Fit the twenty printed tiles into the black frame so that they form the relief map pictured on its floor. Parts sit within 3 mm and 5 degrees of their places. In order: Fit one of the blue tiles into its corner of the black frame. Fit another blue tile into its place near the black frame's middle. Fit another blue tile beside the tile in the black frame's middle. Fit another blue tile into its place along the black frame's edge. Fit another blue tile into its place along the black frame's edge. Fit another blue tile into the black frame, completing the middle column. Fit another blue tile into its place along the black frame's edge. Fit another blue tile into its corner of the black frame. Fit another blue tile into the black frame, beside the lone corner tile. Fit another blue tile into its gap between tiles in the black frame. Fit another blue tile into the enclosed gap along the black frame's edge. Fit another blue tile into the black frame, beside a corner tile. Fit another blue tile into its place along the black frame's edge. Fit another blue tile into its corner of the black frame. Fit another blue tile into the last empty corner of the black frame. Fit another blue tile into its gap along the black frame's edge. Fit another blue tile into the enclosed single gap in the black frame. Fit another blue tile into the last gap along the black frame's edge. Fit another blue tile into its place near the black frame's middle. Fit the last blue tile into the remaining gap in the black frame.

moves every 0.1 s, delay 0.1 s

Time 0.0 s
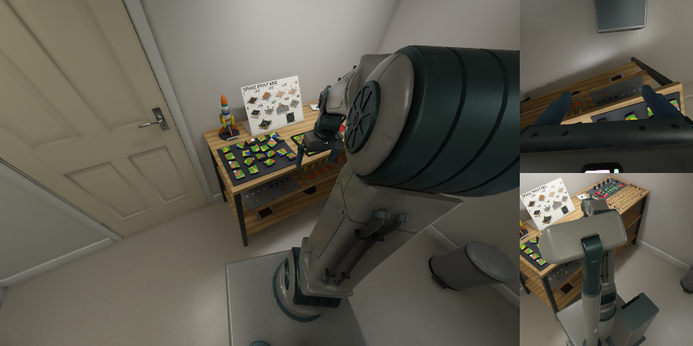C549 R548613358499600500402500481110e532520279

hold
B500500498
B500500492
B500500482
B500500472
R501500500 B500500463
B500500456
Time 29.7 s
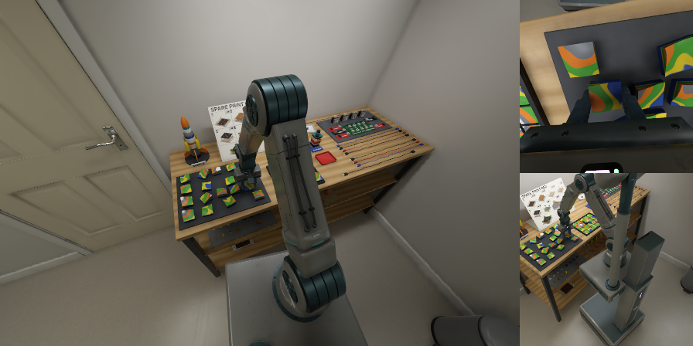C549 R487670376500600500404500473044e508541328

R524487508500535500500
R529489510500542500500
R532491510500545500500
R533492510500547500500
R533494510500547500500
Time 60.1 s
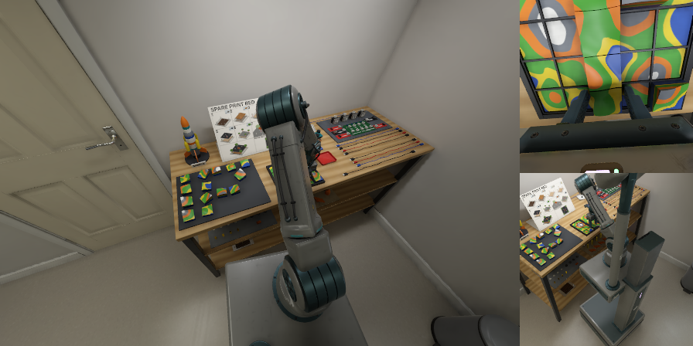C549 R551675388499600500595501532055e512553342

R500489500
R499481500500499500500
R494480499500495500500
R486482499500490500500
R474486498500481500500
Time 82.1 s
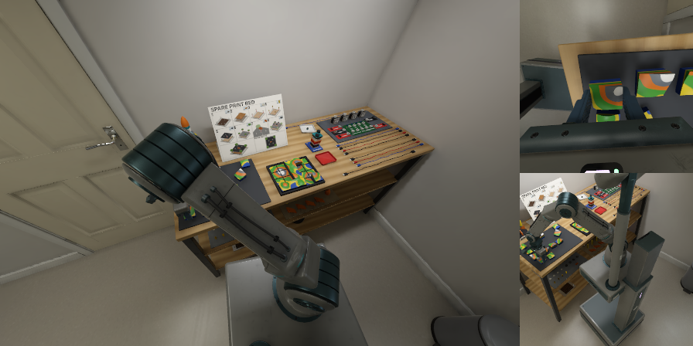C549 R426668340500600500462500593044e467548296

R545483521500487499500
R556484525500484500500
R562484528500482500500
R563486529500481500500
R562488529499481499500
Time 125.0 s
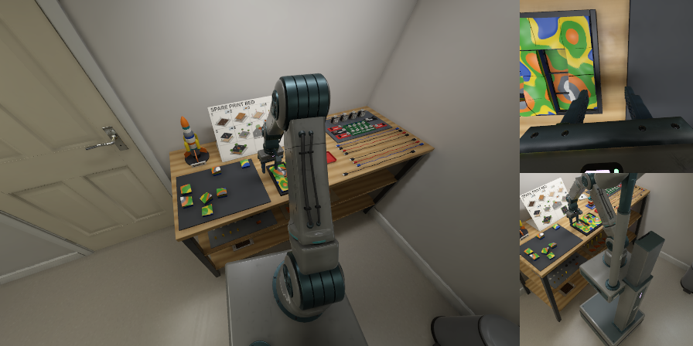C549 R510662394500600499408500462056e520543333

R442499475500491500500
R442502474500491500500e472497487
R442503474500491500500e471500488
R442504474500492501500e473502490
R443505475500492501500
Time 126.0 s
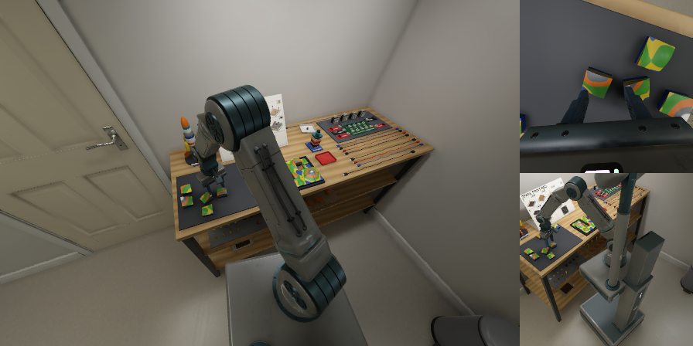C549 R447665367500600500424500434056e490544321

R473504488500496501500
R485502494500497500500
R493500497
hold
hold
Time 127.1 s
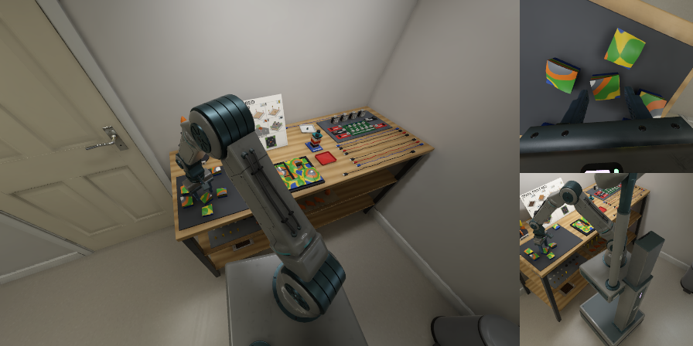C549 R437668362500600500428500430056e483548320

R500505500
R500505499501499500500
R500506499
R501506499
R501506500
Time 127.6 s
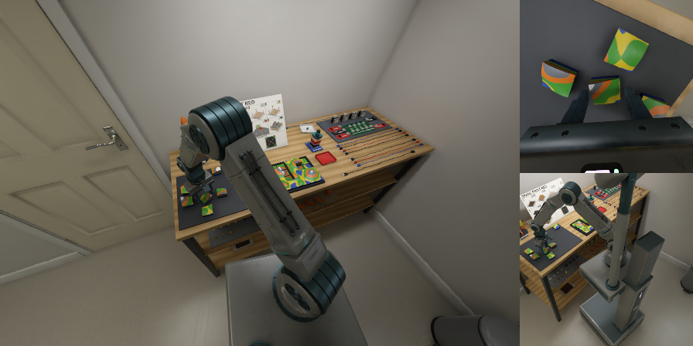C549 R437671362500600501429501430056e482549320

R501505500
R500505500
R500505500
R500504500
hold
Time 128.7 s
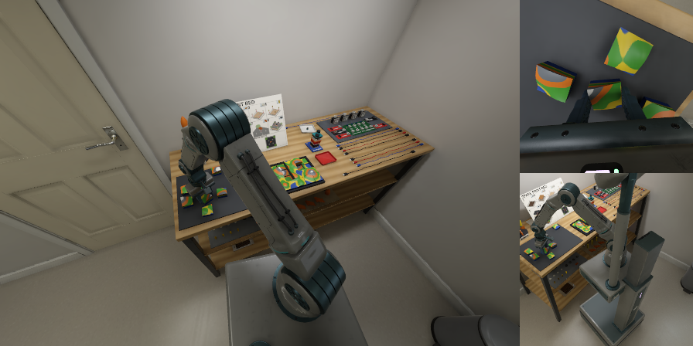C549 R437674362500600500429500430044e481551322

R500499500500500500490
R500494500500500500490
R501487500
R505480502
R510477506500501500500
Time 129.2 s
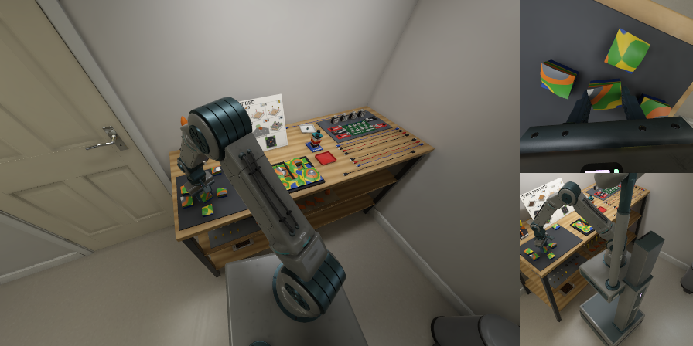C549 R437671362500600500429500430044e482549321

R521478514499504500500
R532481520499506500500
R543484527500507500500
R551486531500508500500
R555489534500509500500
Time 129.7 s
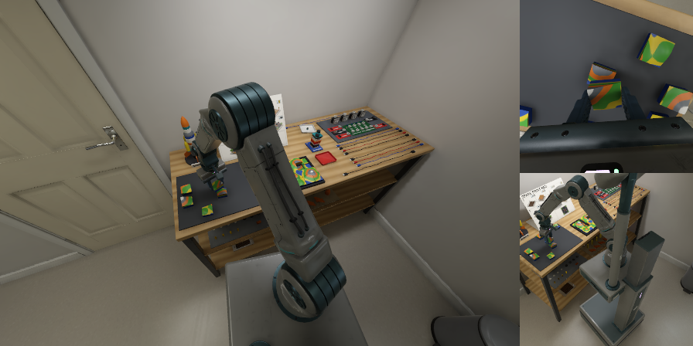C549 R454660372500600500423500436044e492543321

R556491535500509500500
R555494534500508500500
R554497534500508500500
R555501534500509499500
R555504534500509499500
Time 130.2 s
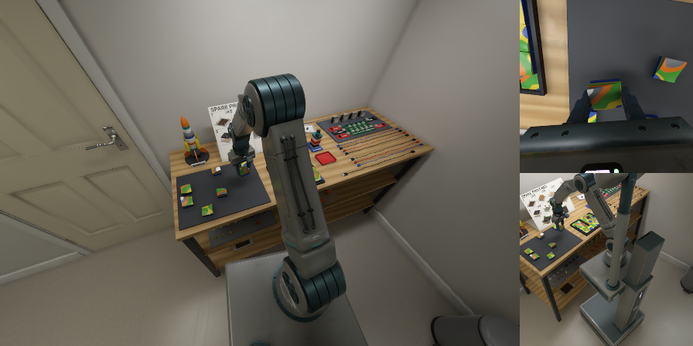C549 R481656388499600500414499448044e506541327

R555506534500509500500
R555509533500509500500
R549512530500508500500
R541516526500507500500
R529519518500505500500
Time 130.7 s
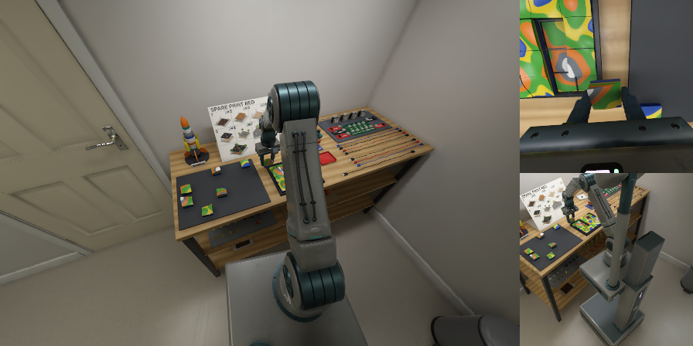C549 R512661407500600499407499464044e518548338

R518521511
R508519505501501499500
R503515502
R500508500
hold
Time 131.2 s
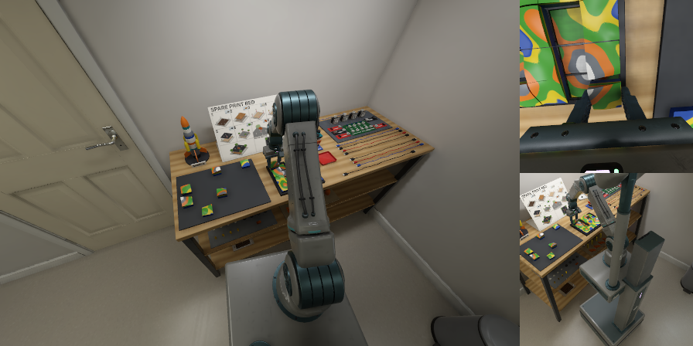C549 R519671412500600499405500468044e521555345

hold
hold
R500501498
R501502496500501501500
R501502495
R501503496
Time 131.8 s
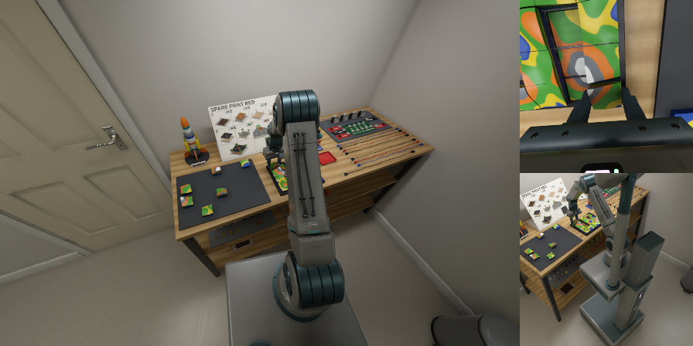C549 R519672411500600500405500469044e521555345

R500504498
R500505500
R500506500
R500504500
hold
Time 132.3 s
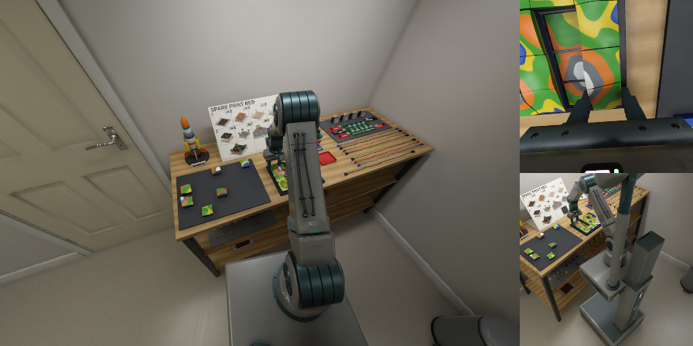C549 R519674410500600500405500469045e522556346

hold
R500501500500500500511
hold
hold
hold
R500497500
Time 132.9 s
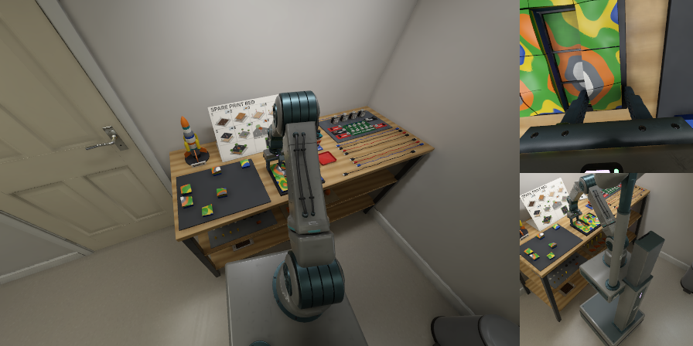C549 R519674410500600500405500469055e522556346

R500491500
R500485500
R500481500
R498481499500499500500
R494483495500496500500
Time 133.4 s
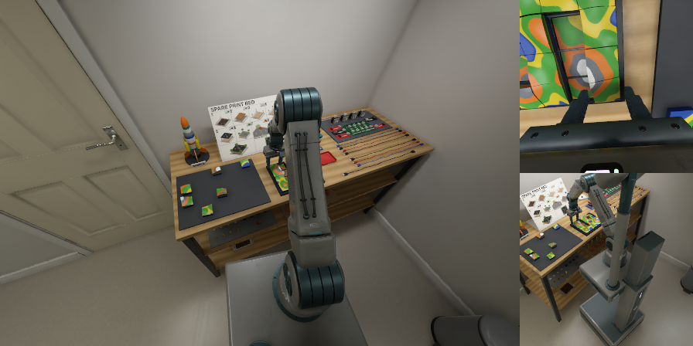C549 R519668410500600500405500468055e522553344

R486486488500492500500
R475489479500486500500
R465492470500480500500
R455494462500475500500
R450496457500472500500
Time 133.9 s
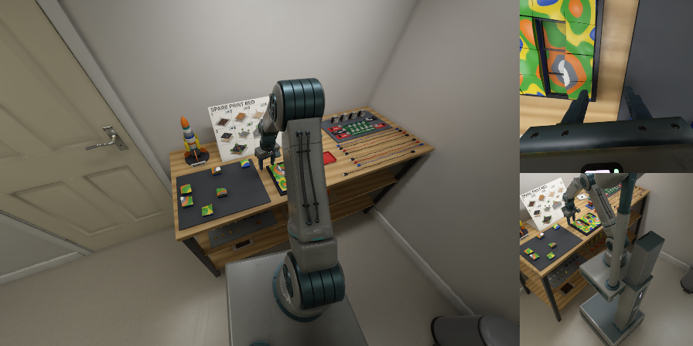C549 R509662402500600500414500450055e519546336

R448499456500471500500
R448501456499471500500
R448503456499471500500
R448504457500471500500
R448506456500470500500
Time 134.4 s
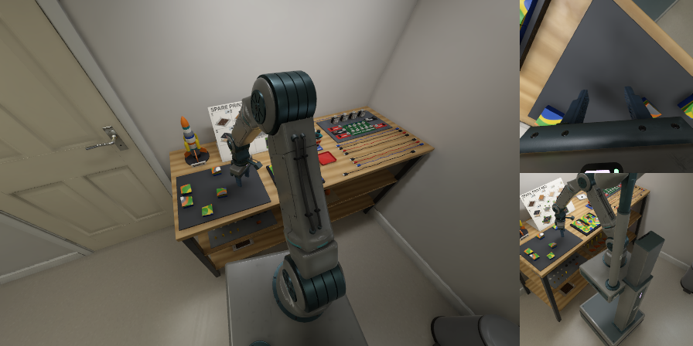C549 R478662376500600500457500410055e510539326

R447507456500470500500
R448508456499471500500
R450509459499473501500
R457510464500476501500e475506493
R466509471500481500500
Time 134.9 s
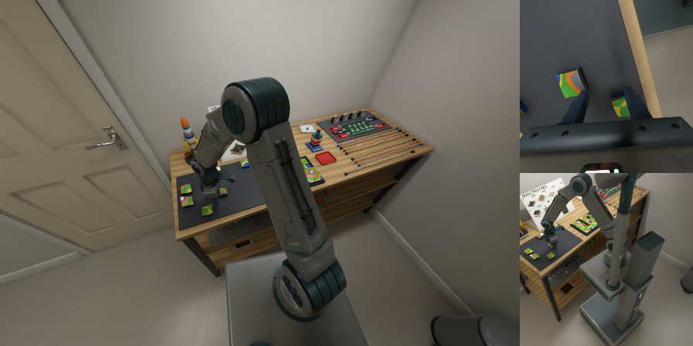C549 R451666353500600500510500400055e498540321

R478508480500487500500
R488506490500493501500
R496502497
R499500499
R500500500500500500500
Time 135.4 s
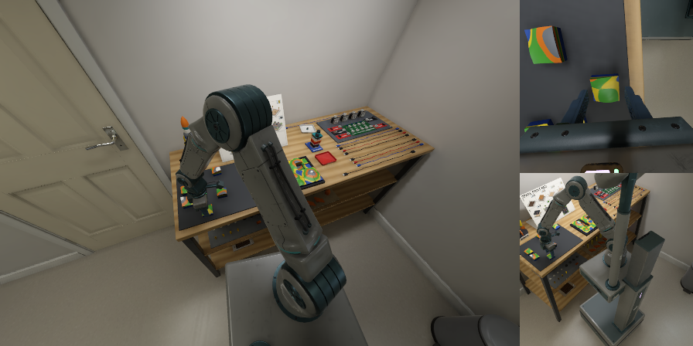C549 R442669345500600500526500404055e491543319

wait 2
R500503501500501500500
R501505501
R501506500500501500500
R501506500500502500500
R501505500
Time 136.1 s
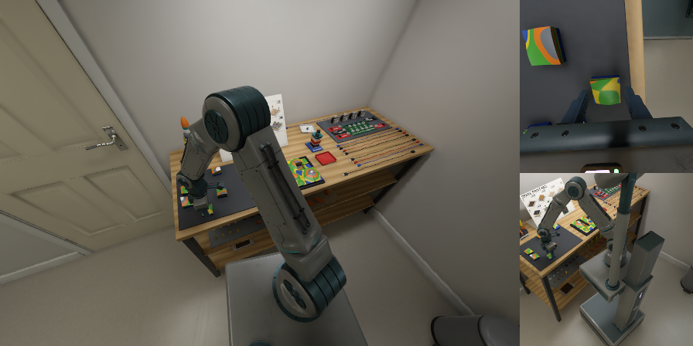C549 R442671345500600500525500403055e490543320

R500505501500501500500
R500506500
R500505500
R500503500
hold
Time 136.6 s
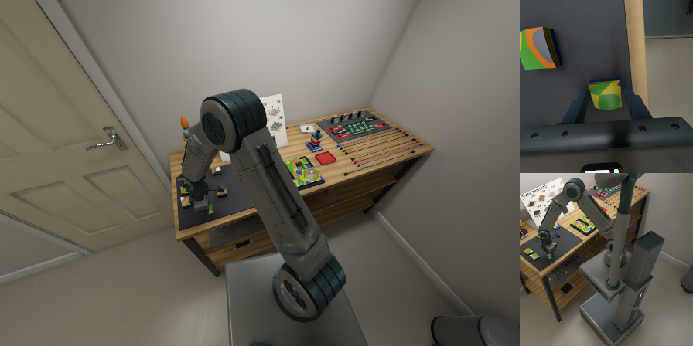C549 R442674346500600500524500403055e488545321

hold
hold
R501500500500500500460
R501500500500500500460
R500500500500500500460
R500500500500500500490
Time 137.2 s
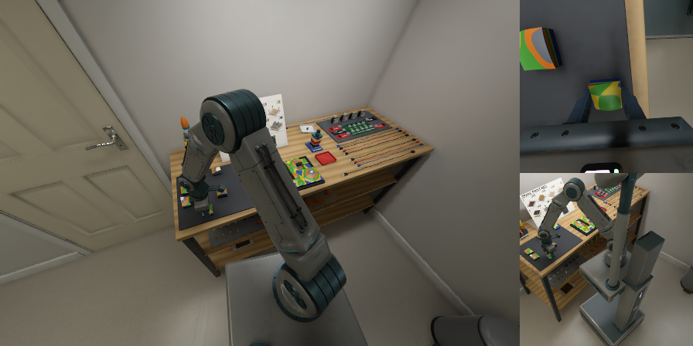C549 R442674346500600500524500403044e488545321

R500497500500500500490
R500493500500500500490
R503489502500502500500
R508486506500506500500
R518483512500513500500
R530482519500521500500
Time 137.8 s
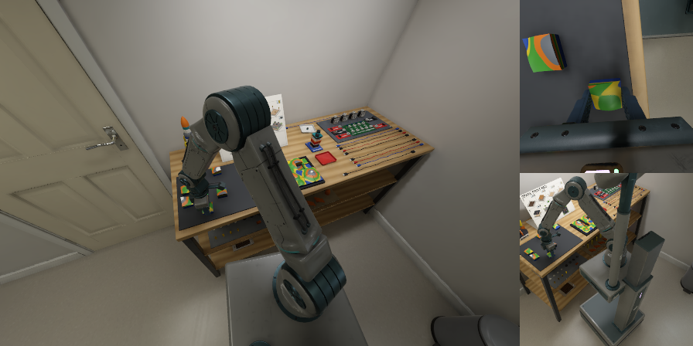C549 R444670347500600500520500402044e491543320

R542483527500529500500
R551484534499536500500
R556486537499540500500
R558488538500541499500
R558490537500541499500
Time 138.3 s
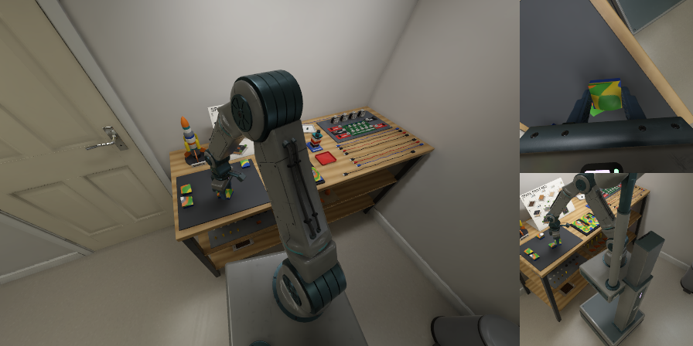C549 R467661362499600499463499407044e504536319

R557492537500541499500
R557494538500541500500
R557495538500541500500
R558497538501540499500
R558499537501540499500
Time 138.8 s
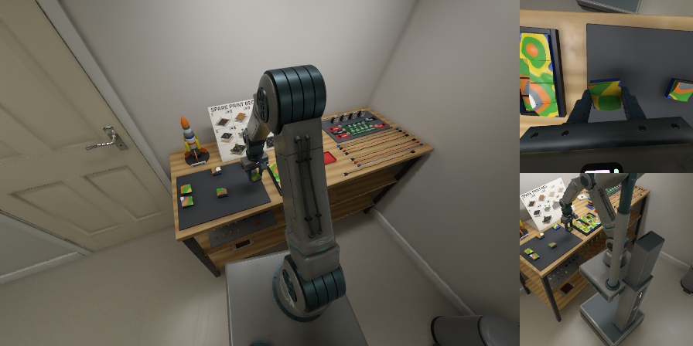C549 R498657382499600499408499460044e513536323

R557501537500541499500
R557503538500541499500
R557504538500541499500
R557505537501541500500
R557507537501540500500
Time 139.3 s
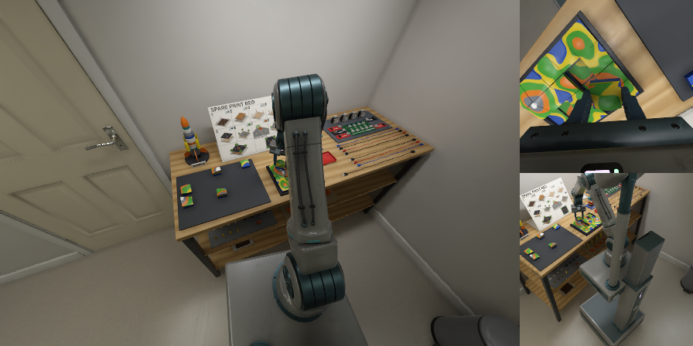C549 R526658400500600499404500529044e520545335

R557509537500540499500
R553510535500538499500
R545511530501533499500
R534512522501525499500
R522514514501516499500
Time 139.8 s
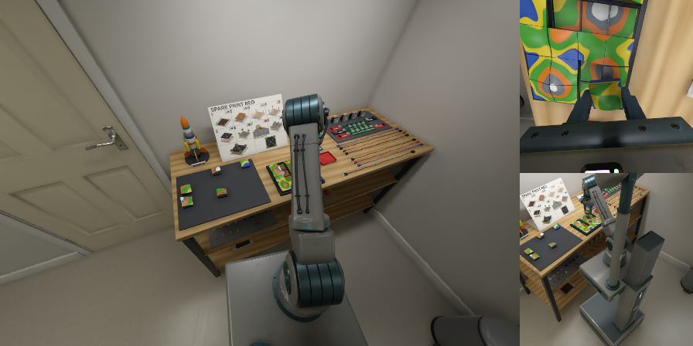C549 R558663421500600499454501589044e529562351

R512515508501508500500
R504514503500503500500
R500512500
R499509500
R500506500
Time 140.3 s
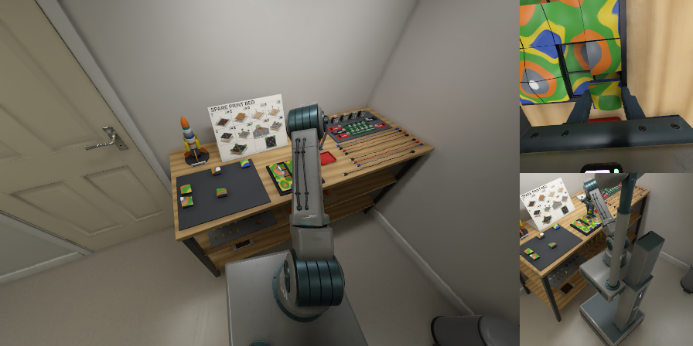C549 R565670426500600499469501595044e532571356

R500502500
hold
hold
hold
hold
R498500500501500500500
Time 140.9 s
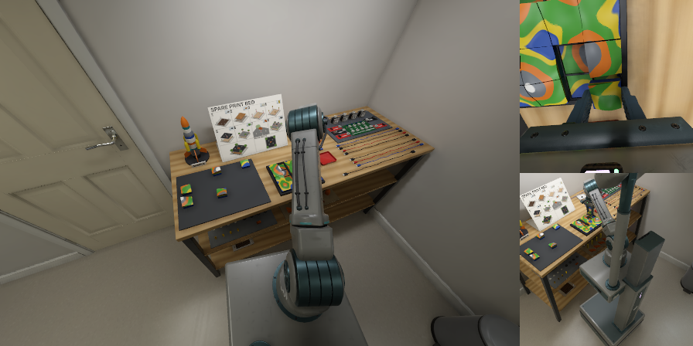C549 R565672426500600499468501595044e532571356

R495501500
R494502500
R496503500
R499505500
R500505500
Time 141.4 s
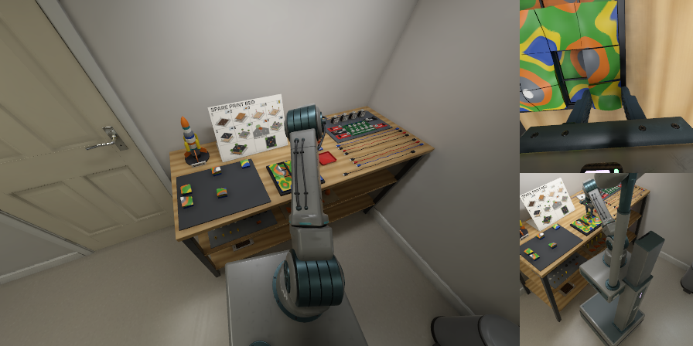C549 R563673426500600500468500595044e531571356

R500505500
R500504500
hold
hold
R500502500500500500511
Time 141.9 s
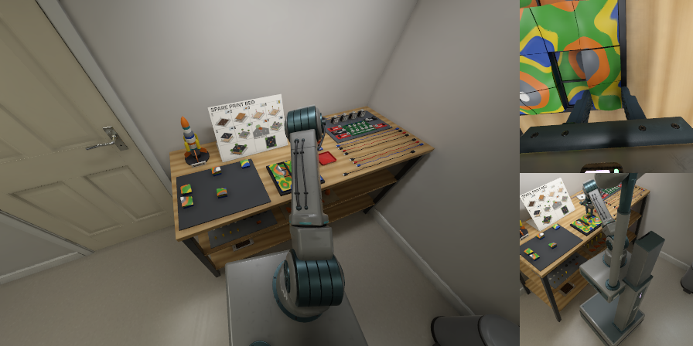C549 R563674426500600500468500595044e532572357

hold
hold
hold
R500494500
R500484500
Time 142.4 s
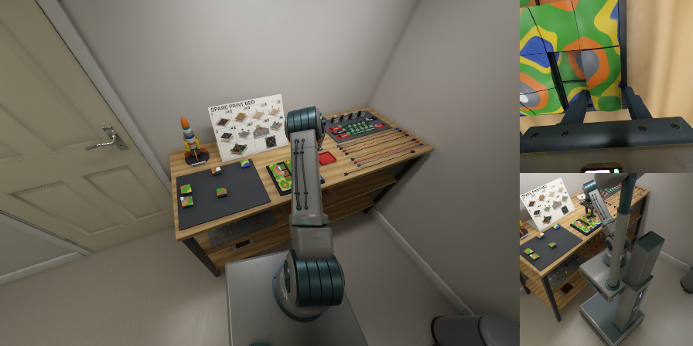C549 R563675426500600500468500595055e532572357

R497478499
R491480499
R480485498
R466489497
R452493495
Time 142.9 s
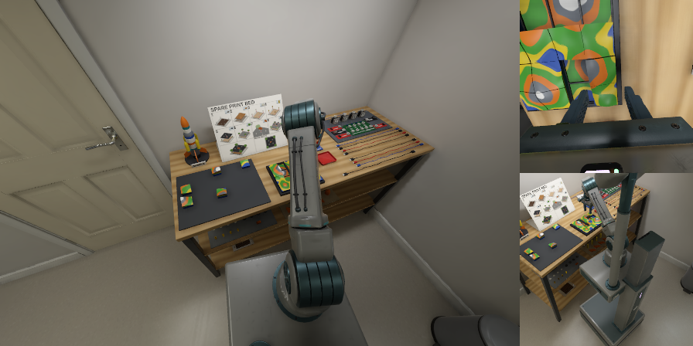C549 R558666425500600500468500595055e529567354

R442496494500499500500e465491490
R437499494
R435500493500499500500
R435503493500499500500
R435504494500499500500
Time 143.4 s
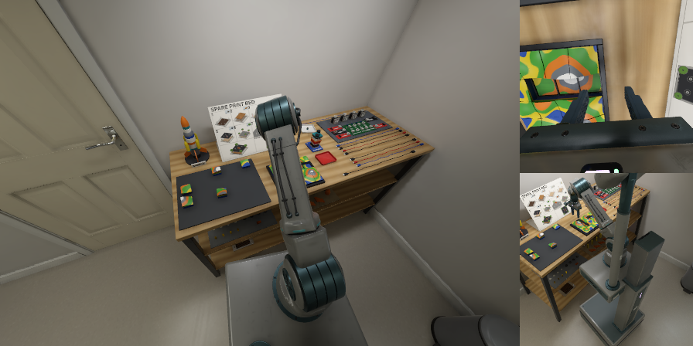C549 R524664422500600500467500594055e511562348

R435506493500499500500
R435506493500498500500
R439507494
R448507495
R461506496
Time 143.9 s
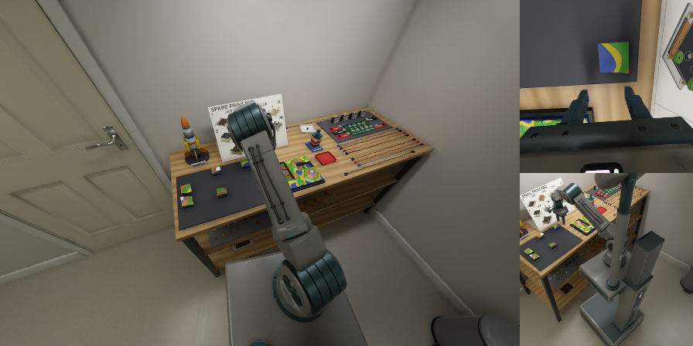C549 R490667419500600500465500594055e494564344

R475504497
R487503498
R495501500
hold
hold
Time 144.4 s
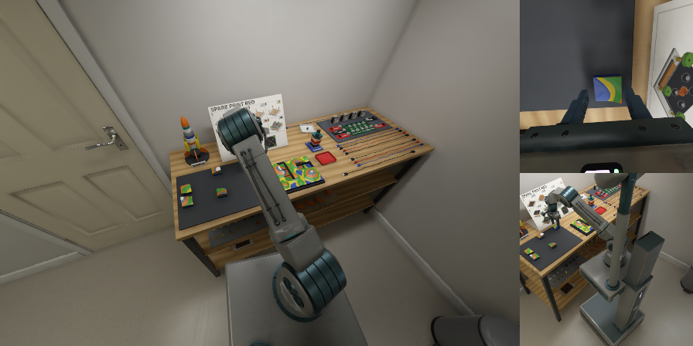C549 R480669418500600500465500594055e488567342

hold
R500501500
R500503500
R500505501500501500500
R500506501500502500500
R500506500500502500500
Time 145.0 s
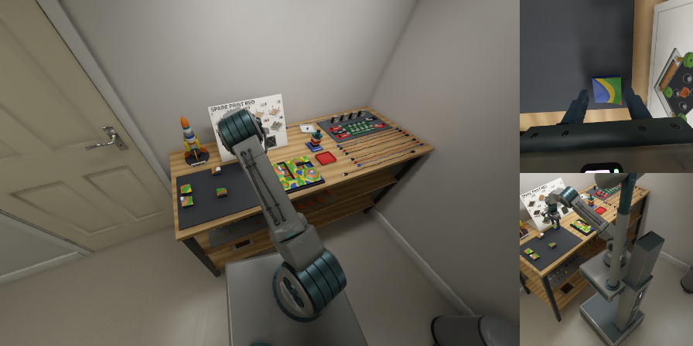C549 R480670418500600500465500594055e488567343

R499506500500502500500
R499505500
R500505500
R500505500
hold
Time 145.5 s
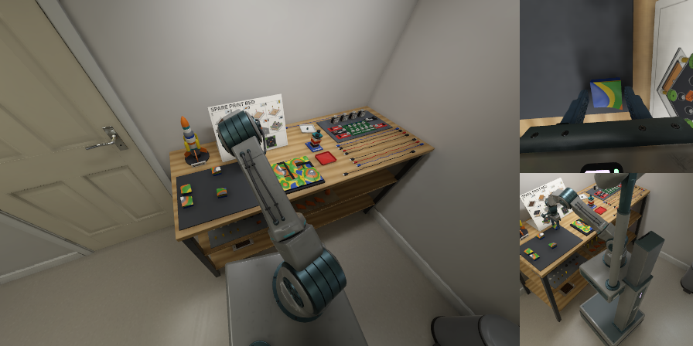C549 R480673418500600500468500595055e487569344

R500501500
hold
hold
R500500500500500500460
R500500500500500500460
R500500500500500500460
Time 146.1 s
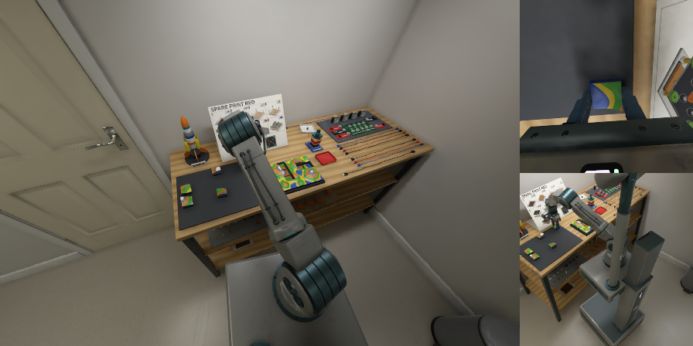C549 R480674418500600500468500595044e487570344

R500500500500500500490
R500499500500500500490
R500496500501500500490
R502492500
R508489500500497500500
R516487500499492500500
R530486499499484500500
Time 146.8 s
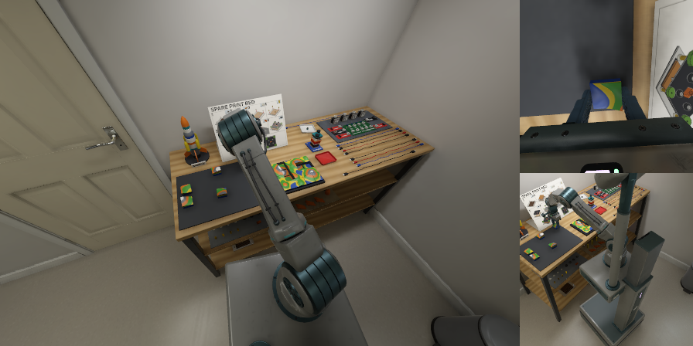C549 R481671418500600500466500594044e488568343

R544485498500477500500
R558485498500471500500
R565487498499467500500
R568489498499465501500
R569491498499464501500
